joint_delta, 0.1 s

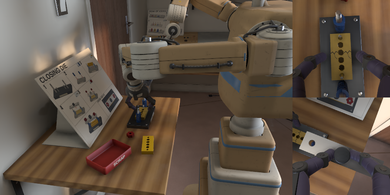R joints 121 27 -119 127 -55 -17 -105, 429 -160 916, 47 18 -87, 35 -94 0, 20, tips 0 -18 145, 0 19 146. L joints 91 11 -99 80 -54 10 161, 430 -6 832, 0 -47 -88, -100 0 0, 50, tips 0 34 146, 0 -33 147. Torso joints 438. Base. Camera 211 862 1301, 20 -88 -43, -98 -20 -4

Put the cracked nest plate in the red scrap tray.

R501501501501499501501485t500527486i500461477 L481498493491513488487499t500500500i500500500 B500500500
